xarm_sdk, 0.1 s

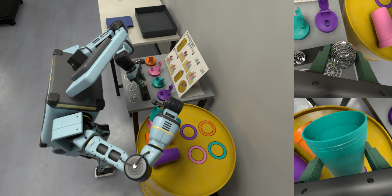R 494 -201 183, -10 29 -95, 46 86 22, 74. L 434 61 202, 50 -22 -84, -40 -92 0, 48. Base. Camera 289 -697 1078, 13 58 -80, 98 -21 1
right.set_servo_cartesian([493.7, -200.8, 182.9, 167.3, -12.6, 154.7])
right.set_gripper_position(571)
left.set_servo_cartesian([434.4, 61.1, 201.9, 179.9, -33.1, -23.6])
left.set_gripper_position(371)
base.move(0.0, 0.0, 0.0)

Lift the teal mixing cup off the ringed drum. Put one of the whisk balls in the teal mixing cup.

right.set_servo_cartesian([499.3, -132.8, 188.6, 163.6, -17.8, 150.7])
right.set_gripper_position(497)
left.set_servo_cartesian([424.6, 43.6, 230.5, 179.5, -40.9, -26.3])
left.set_gripper_position(297)
base.move(-0.1, 0.0, 0.0)
